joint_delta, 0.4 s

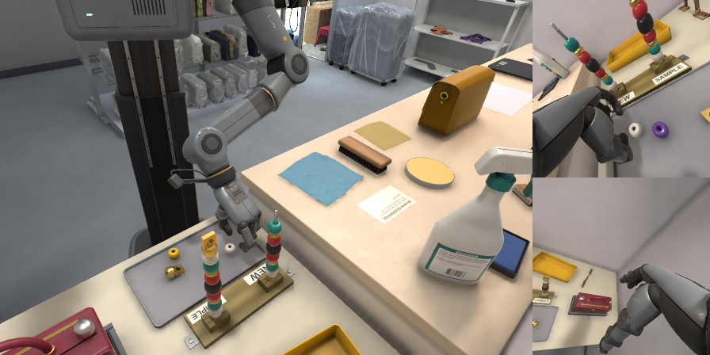R joints 77 64 -36 101 -109 98 -134, 549 -130 551, 0 0 -100, 100 0 0, 96, tips 17 -13 122, 29 106 123, 6 107 125, -18 107 121. L joints 11 38 -58 102 -9 -80 101, 479 179 38, 2 0 -100, -81 -58 -1, 20, tips 17 -21 107, 26 -71 109, 6 -44 75, -13 -40 67. Torso joints 793. Base. Camera 977 97 606, -76 22 -61, 24 97 4

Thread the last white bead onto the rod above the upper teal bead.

R499501500500500500500500 L501487490485488502510499t500500500i500501500m500500500r500500500 B500500500
